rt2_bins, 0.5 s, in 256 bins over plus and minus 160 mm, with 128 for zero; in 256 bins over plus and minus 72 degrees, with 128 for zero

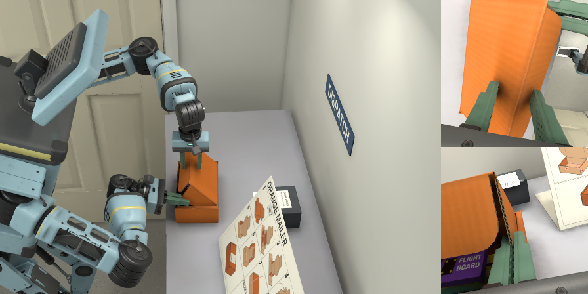R 485 -60 944, 96 -4 -27, -4 -100 1, 2. L 507 36 1008, -1 1 -100, -100 6 1, 39. Base. Camera 502 -1256 2200, 6 75 -65, 100 -7 0

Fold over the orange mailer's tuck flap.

0 128 128 128 128 128 128 255 140 126 123 126 85 126 215 128 128 128
